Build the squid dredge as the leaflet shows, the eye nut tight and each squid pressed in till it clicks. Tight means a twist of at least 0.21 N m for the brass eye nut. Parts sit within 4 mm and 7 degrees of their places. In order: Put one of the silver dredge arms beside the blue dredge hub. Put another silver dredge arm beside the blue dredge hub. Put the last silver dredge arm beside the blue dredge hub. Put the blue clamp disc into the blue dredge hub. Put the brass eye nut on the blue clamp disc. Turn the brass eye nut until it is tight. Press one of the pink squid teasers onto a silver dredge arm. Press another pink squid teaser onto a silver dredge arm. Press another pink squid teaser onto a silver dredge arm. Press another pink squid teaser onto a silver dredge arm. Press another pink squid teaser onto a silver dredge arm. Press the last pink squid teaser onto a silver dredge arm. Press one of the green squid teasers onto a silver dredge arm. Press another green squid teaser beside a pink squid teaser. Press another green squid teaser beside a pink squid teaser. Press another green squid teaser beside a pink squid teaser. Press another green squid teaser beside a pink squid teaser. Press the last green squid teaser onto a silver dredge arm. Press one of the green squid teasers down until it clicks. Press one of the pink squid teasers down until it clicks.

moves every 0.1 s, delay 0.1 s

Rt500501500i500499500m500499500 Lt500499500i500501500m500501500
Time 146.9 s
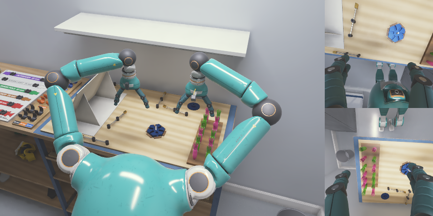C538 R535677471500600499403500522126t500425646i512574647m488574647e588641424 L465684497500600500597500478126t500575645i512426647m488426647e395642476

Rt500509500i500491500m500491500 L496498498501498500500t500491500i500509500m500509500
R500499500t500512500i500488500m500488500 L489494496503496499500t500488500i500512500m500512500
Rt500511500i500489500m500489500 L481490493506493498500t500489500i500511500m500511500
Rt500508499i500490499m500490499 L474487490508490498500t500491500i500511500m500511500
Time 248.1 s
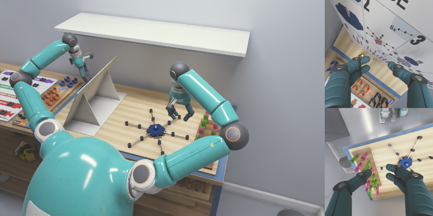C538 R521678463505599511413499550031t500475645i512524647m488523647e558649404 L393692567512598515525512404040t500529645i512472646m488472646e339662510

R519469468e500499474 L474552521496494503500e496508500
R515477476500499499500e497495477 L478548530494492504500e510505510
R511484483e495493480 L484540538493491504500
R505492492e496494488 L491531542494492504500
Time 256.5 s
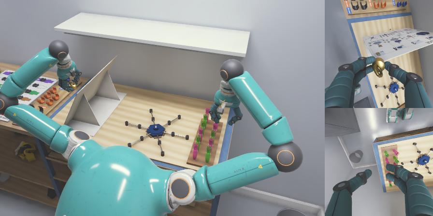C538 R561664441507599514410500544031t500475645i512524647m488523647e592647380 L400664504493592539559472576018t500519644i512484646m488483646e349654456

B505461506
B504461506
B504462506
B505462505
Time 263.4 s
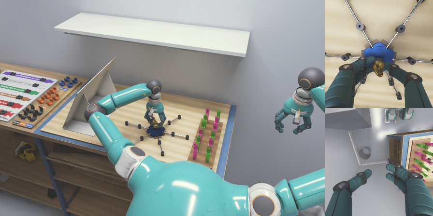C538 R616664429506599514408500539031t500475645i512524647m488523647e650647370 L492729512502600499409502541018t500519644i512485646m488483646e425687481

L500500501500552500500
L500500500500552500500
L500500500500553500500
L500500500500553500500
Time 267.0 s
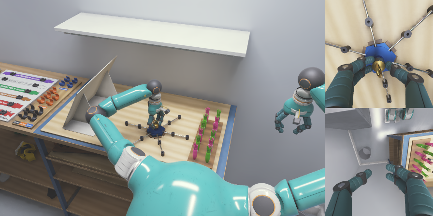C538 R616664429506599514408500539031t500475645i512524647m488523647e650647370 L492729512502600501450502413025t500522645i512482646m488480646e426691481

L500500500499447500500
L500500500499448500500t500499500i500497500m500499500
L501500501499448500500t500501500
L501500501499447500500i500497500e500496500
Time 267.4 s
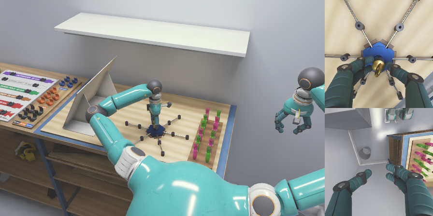C538 R616664429506599514408500539031t500475645i512524647m488523647e650647370 L492729512501600500527500404025t500522645i512481647m488479646e426690481

L500500500500447501500
L500499500500447501500
L500500501500447500500m500499500
L500500501500448500500t500501500
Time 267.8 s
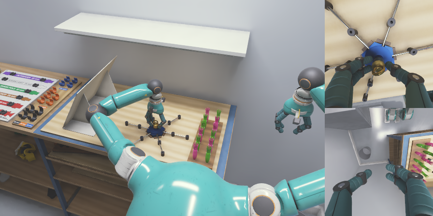C538 R616664429506599514408500539031t500475645i512524647m488523647e650648370 L493729512500600500588500452028t500523645i512478647m488478646e426689482

L500500500500448500500
L501500500500447500500
L500500500500447500500
L500500501500447500500e499495499
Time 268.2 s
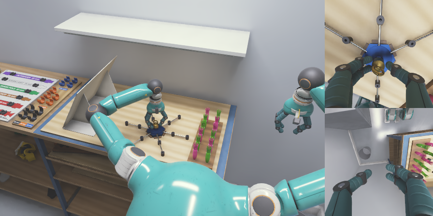C538 R616664429506599514408500538031t500475645i512524647m488523647e650648370 L493729512500600500596500528029t500524645i512478647m488477646e426689482

L499500501500447500500
L499500500500447500500
L500501500500448500500
L500500500500448500500
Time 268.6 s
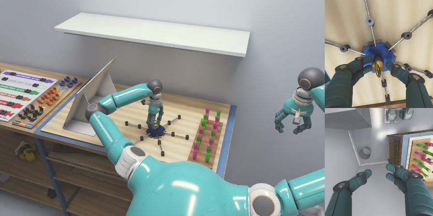C538 R616664429506599514408500538031t500475645i512524647m488523647e650647370 L492729512500600500547500588029t500524645i512478647m488477646e426687481

L500500500500447500500
L500500500500447500500
L500500500500448500500
L499499500500448500500e501495500
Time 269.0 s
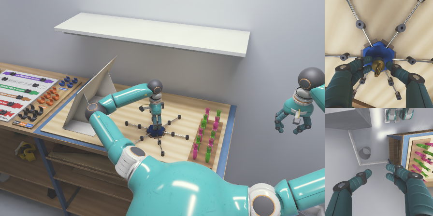C538 R616664429506599514408500539031t500475645i512524647m488523647e650648370 L492729512500600500470500595029t500524645i512478647m488477646e426687481

L499500500500447501500
L499500500500447501500
L500500500500447500500
L500500499500451500500
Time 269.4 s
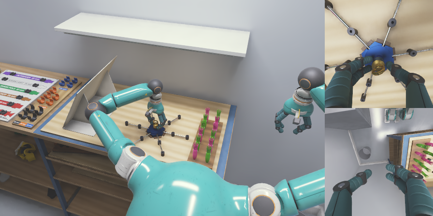C538 R616664429506599514408500539031t500475645i512524647m488523647e650647370 L492729512499600500411499546029t500524645i512478647m488477646e426686481

L500500499500470500500
L500500500500489500500
hold
hold
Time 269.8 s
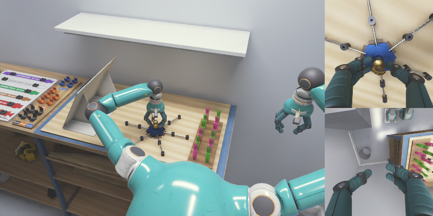C538 R616664429506599514408500539031t500475645i512524647m488523647e650647370 L492729512499600500400499500029t500524645i512478647m488477646e426685481

L500500500500502500500t500497500i500504500m500504500
L500500500500503500500i500505500
L500500500500504500500t500496500i500505500m500504500
L500500500500505500500t500499501i500505500m500504500
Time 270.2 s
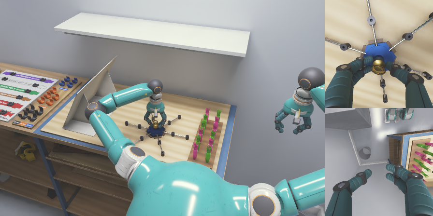C538 R616664429506599514408500539031t500475645i512524647m488523647e650647370 L492729512499600500400499502025t500522645i512480647m488480646e426685481

L500500500500508500500t500501500i500502500m500504500
L500500500500514500500i500500499m500505500
L500500500500529500500t500490496i500508497m500506498
L500500500500544500500t500479492i500515494m500512495
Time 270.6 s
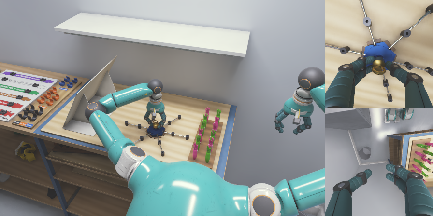C538 R616664429506599514408500539031t500475645i512524647m488523647e650647370 L492729512499600500401500516023t500523645i512482647m488483647e426686481

L500500500500551500500i500516494m500513494e498500499
L500500500500552500500i500517494
L500500500500552500500
L500500500500551500500
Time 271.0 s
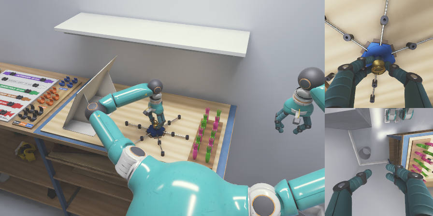C538 R616664429506599514408500539031t500475645i512524647m488523647e650647370 L492729512500600500436500576018t500519644i512482646m488485646e426686481

L500500500500551500500
L499500500500552500500t500482492i500518493m500513494
L499500500500552500500t500479491i500520492m500515494
L499500500500552500500t500477489i500522491m500517493e499498499
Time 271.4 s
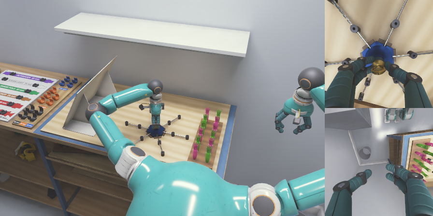C538 R616664429506599514408500539031t500475645i512524647m488523647e650647370 L493729512500600500508500600018t500519644i512482646m488485646e426687481

L499500500500552500500t500476488i500523490m500518492
L499500500500552500500
L500501500500552500500
L499500500500552500500
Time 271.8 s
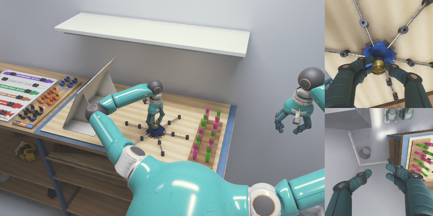C538 R616664429506599514408500539031t500475645i512524647m488523647e650647370 L493729512500600500576500565018t500519644i512483646m488485646e426688481

L499500500500552500500
L499500501500552500500
L499500501500551500500
L500500501500551500500
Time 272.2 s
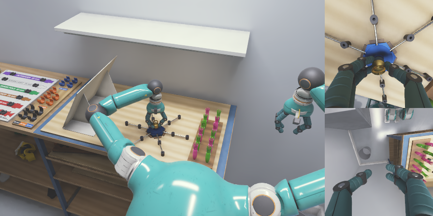C538 R616664429506599514408500539031t500475645i512524647m488523647e650647370 L492729512500600500600500493018t500519644i512483646m488485646e426689481

L500500501500552500500
L500500501499552500500
L500500501499552500500
L500500501500552499500e500500500
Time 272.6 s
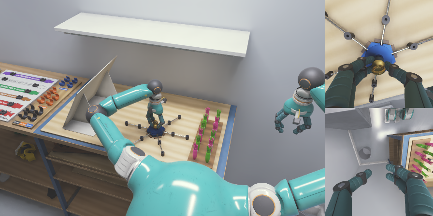C538 R616664429506599514408500538031t500475645i512524647m488523647e650647370 L492729512500600500566500425018t500519644i512483646m488485646e426690482

L500500500500552499500
L500500500500552500500
L501500500500552500500t500478490i500522491m500515493
L501500500500552500500t500484494i500517494m500511496
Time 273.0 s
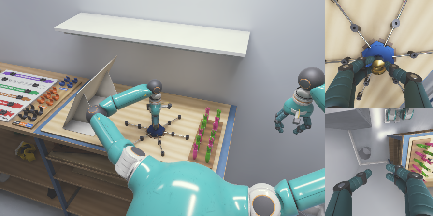C538 R616664429506599514408500539031t500475645i512524647m488523647e650647370 L492729512500600500494500400017t500519644i512483646m488485646e426691482

L501500500499552500500t500482493i500518493m500512495
L501500500499548500500t500480491i500521491m500514494
L500500500500530500500t500477489i500523490m500516493
Lt500475489m500517493
